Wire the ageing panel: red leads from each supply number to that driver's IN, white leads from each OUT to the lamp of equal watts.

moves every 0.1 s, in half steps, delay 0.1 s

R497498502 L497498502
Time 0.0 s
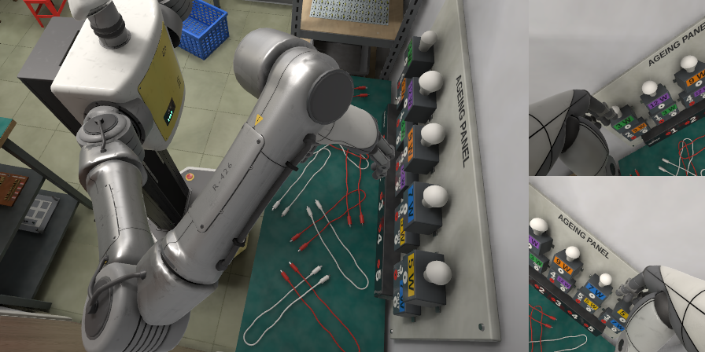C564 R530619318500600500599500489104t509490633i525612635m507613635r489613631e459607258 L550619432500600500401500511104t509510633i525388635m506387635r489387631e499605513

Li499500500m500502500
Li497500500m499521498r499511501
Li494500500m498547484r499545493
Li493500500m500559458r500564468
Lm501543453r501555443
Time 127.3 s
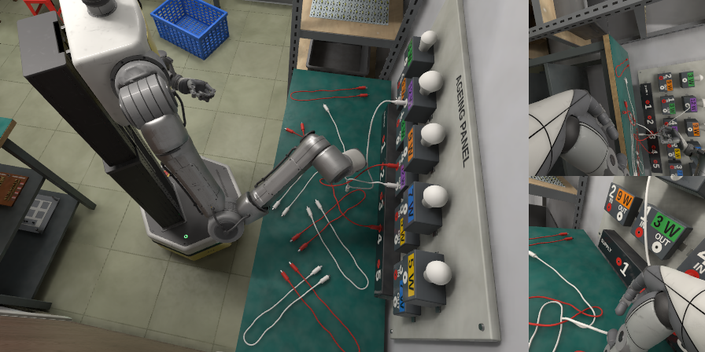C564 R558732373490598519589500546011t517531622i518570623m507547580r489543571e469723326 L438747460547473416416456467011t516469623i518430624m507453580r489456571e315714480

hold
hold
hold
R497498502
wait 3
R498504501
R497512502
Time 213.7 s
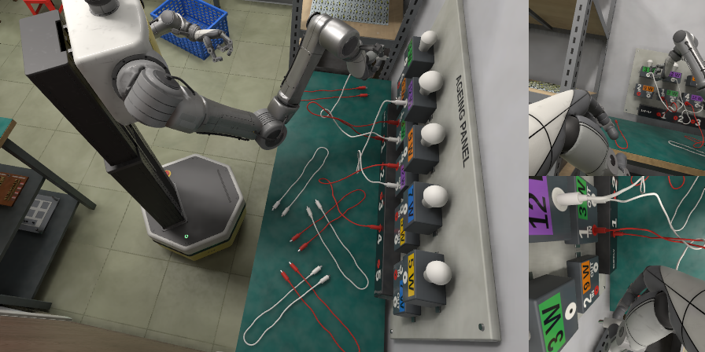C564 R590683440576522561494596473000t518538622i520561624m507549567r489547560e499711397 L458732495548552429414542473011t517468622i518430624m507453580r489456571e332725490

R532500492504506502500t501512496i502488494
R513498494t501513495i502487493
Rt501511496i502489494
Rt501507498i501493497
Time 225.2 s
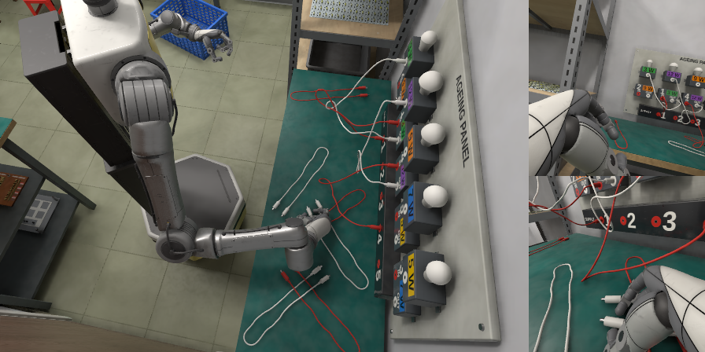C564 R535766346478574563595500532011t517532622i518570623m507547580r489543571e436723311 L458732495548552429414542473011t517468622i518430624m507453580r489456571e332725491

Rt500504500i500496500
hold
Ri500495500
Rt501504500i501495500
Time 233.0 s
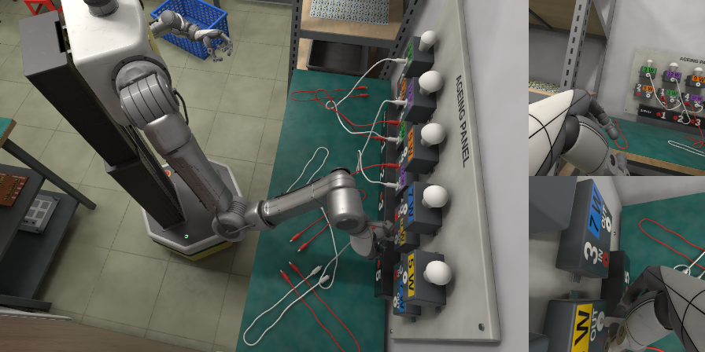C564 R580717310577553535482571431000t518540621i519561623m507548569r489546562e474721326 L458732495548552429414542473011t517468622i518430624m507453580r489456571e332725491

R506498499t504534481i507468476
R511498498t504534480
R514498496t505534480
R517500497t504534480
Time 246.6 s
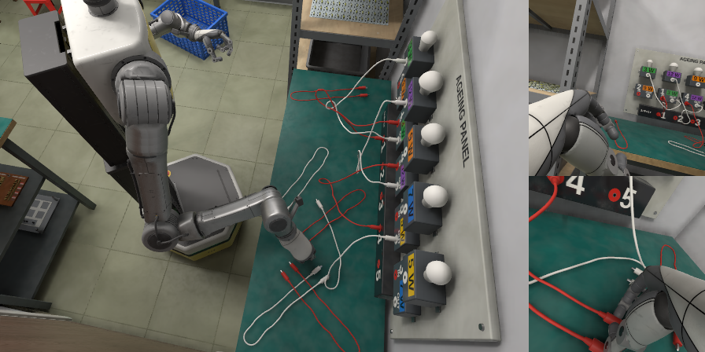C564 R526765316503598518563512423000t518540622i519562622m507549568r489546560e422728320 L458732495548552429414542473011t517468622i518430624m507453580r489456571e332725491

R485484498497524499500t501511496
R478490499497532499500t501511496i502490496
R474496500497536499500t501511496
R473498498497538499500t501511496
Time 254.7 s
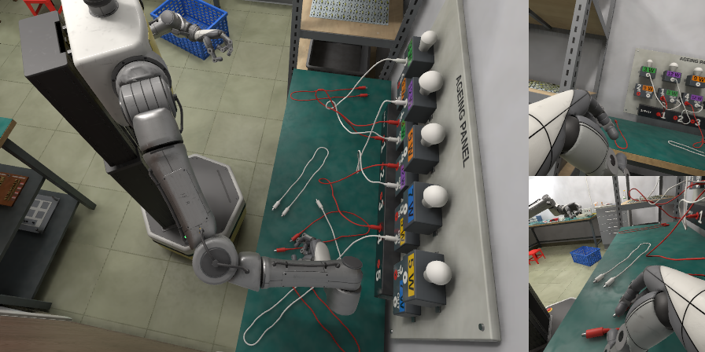C564 R519756310436574519529500596010t517532622i518570623m507547580r489543571e469689291 L458732495548552429414542473011t517468622i518430624m507453580r489456571e332725491

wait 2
Re506486494
Re516462488
Re522448486
Re526446489
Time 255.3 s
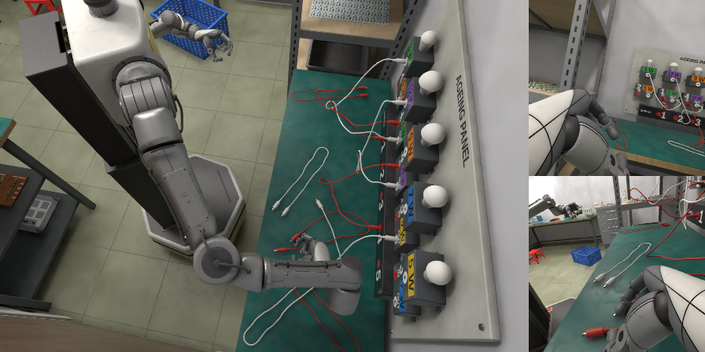C564 R519756310436574519529500596010t517532622i518570623m507547580r489543571e471682289 L458732495548552429414542473011t517468622i518430624m507453580r489456571e332725491

Re529450494
R498496501e529452498
Re532456502
Re531460504
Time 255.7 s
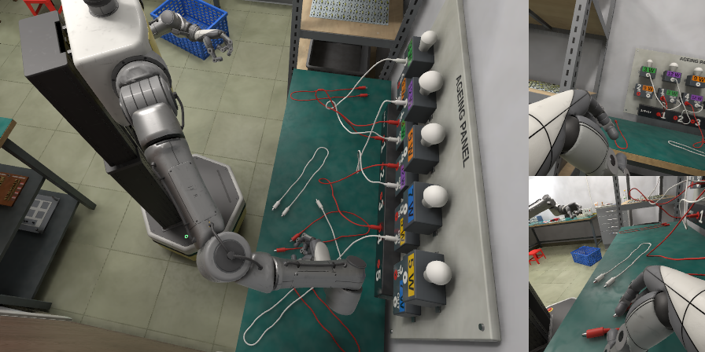C564 R519756310436574519529500596010t517532622i518570623m507547580r489543571e476674288 L458732495548552429414542473011t517468622i518430624m507453580r489456571e332725491

Re532466506
Re531468509
Re531468512
Re532474513
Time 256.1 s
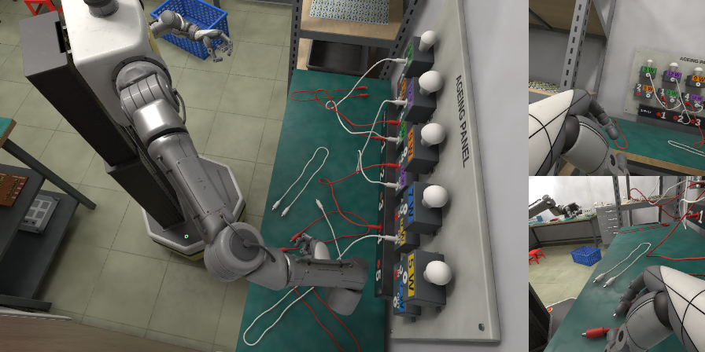C564 R519756310436574519529500596010t517532622i518570623m507547580r489543571e484664290 L458732495548552429414542473011t517468622i518430624m507453580r489456571e332725491

Re530478514
Re528478515
hold
hold
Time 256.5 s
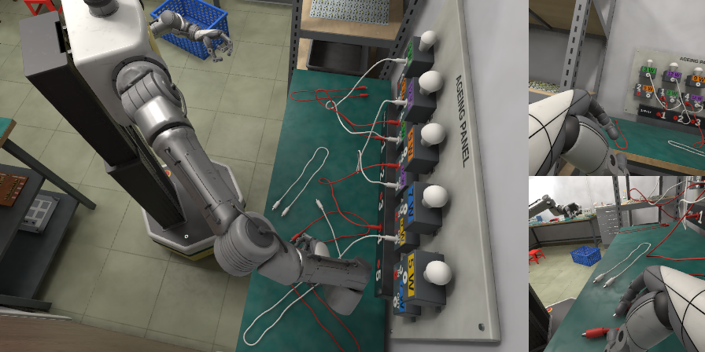C564 R519756310436574519529500596010t517532622i518570623m507547580r489543571e489660292 L458732495548552429414542473011t517468622i518430624m507453580r489456571e332725491

hold
R489502505500496500500
R479508508500490500500
R468516513500484500500e491508496
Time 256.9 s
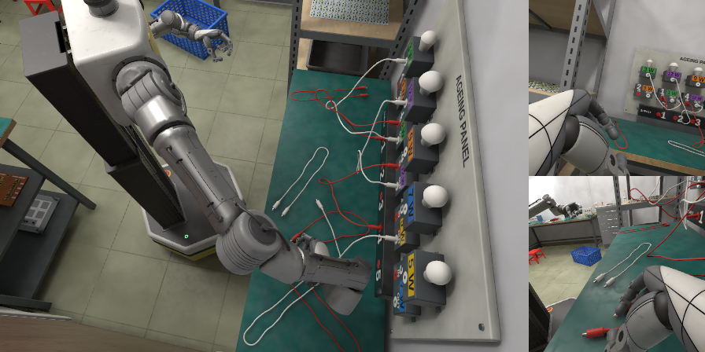C564 R519756311436574519528500596010t517532622i518570623m507547580r489543571e489659292 L458732495548552429414542473011t517468622i518430624m507453580r489456571e332725491

R459520518500480500500e490512495
R461522517500480500500
R471524513500484500500
R484524508
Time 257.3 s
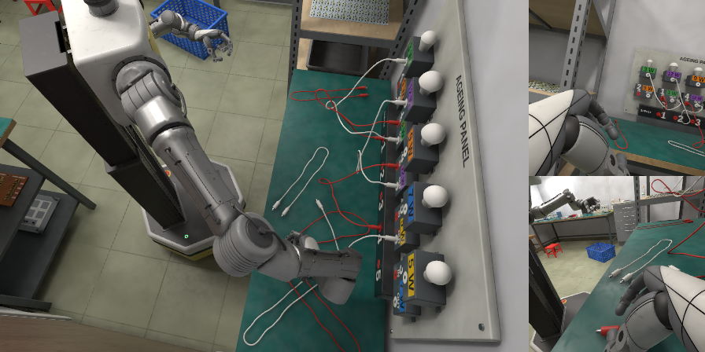C564 R511761314434574509513500599010t517532622i518570623m507547580r489543571e488662292 L458732495548552429414542473011t517468622i518430624m507453580r489456571e332725491

R494522501
R496516500
R497510502
hold
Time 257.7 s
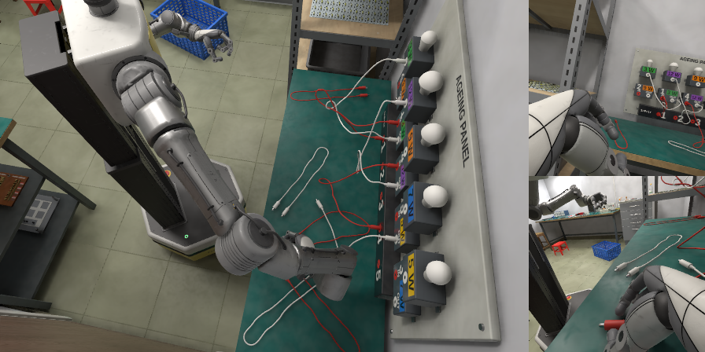C564 R509765314433574508512500599010t517532622i518570623m507547580r489543571e488665293 L458732495548552429414542473011t517468622i518430624m507453580r489456571e332725491

Rm500501500
R500502500
Rt500502501i500497501
Rt500504501i500496501
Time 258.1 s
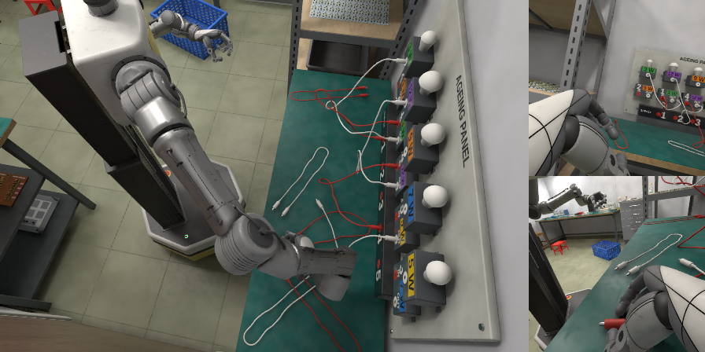C564 R509766314433574508512500599010t517532622i518570623m507547580r489543571e488666293 L458732495548552429414542473011t517468622i518430624m507453580r489456571e332725491

Ri500495500
Rt501505500i501494500
Rt501505500i501494500
Rt501505500i501495500
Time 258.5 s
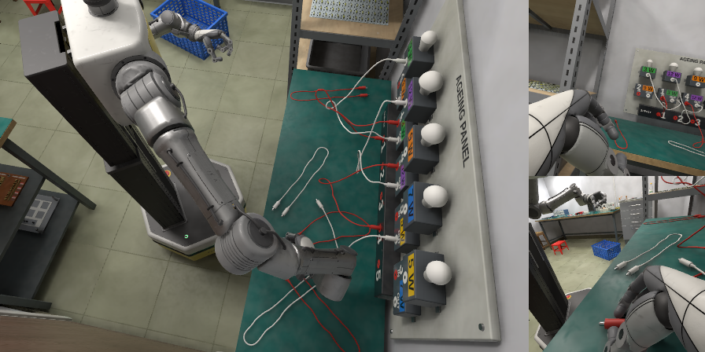C564 R510766314433574508512500599004t517536622i519564624m507547580r489543571e488666293 L458732495548552429414542473011t517468622i518430624m507453580r489456571e332725491

Rt500501500i500498499
Rt501515495i502485492m500500499r500500498
Rt503528487i505473482m500500496r500500497
Rt505537480i508467474r500500497
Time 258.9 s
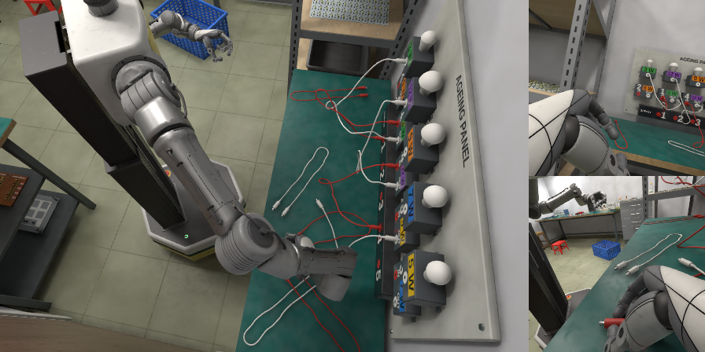C564 R510766314433574508512500599001t517537622i519562624m507547580r489543571e488666293 L458732495548552429414542473011t517468622i518430624m507453580r489456571e332725491

Rt505536480m500500497r500500497
Rt505536480m500500497r500500497
Rt505535480m500500497r500500497
Rt505535480m500500497r500501497
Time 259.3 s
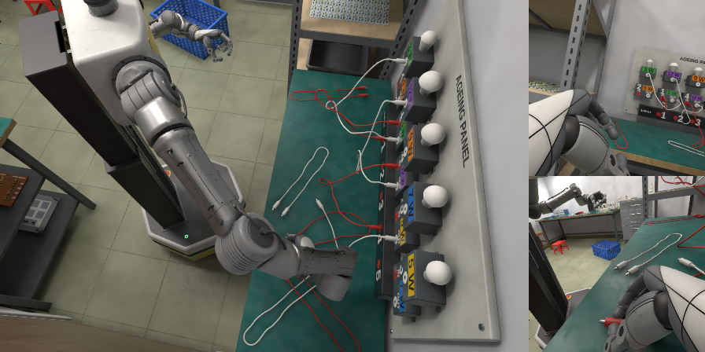C564 R510766314433574508512500599000t518539622i520560623m507547575r489543567e488666293 L458732495548552429414542473011t517468622i518430624m507453580r489456571e332725491

Rt505535480m500500497r500501497
Rt505535480m500500497r500501497
Rt505535480m500500497r500501497
Rt505535480m500500497
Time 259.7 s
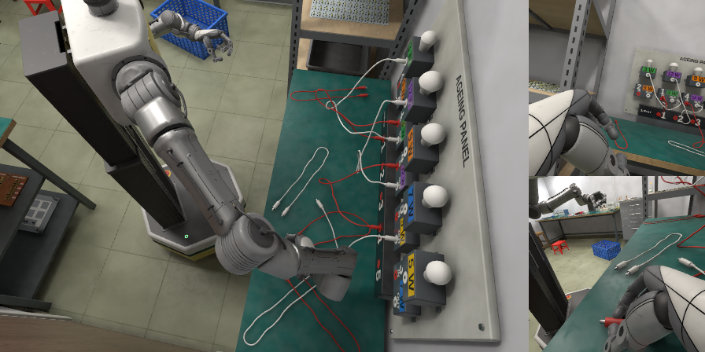C564 R510766314433574507512500599000t518539622i519560623m507547571r489544563e488666293 L458732495548552429414542473011t517468622i518430624m507453580r489456571e332725491

Rt505535480m500501498r500501498
R497496502t504531484i506472481m500501498r500501499
R497490502t503526487i505477485r500502499
R499474498501498497500t502521491i504481489m500501499
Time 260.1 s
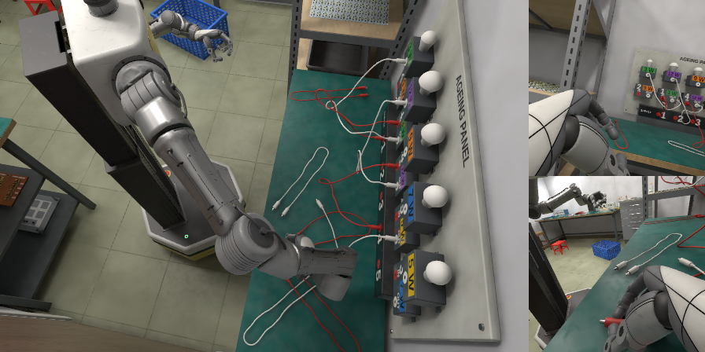C564 R510766314433574508511500599000t518539622i519560623m507548568r489546560e488665293 L458732495548552429414542473011t517468622i518430624m507453580r489456571e332725491

R502454492501494497500t502515494i503486493m500501498r500501498
R504434483500490496500t501510496i502492496m500501498r500501498
R509420473499486494500t501507497i500494497
R512420469500480493500t501508497i495494497m500500501r500500501e497442492
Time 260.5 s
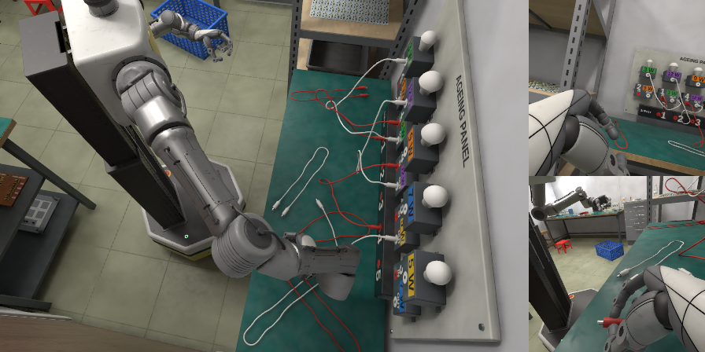C564 R511755311435576504506500600000t518538623i524559623m507549566r489547559e487654290 L458732495548552429414542473011t517468622i518430624m507453580r489456571e332725491

R511434477499476491500t501507497e503452498
R511456484498472489500t501508497i500492496
R507476493499468487500t502510496i502491495
R505486497499466487500t501506498i501495498
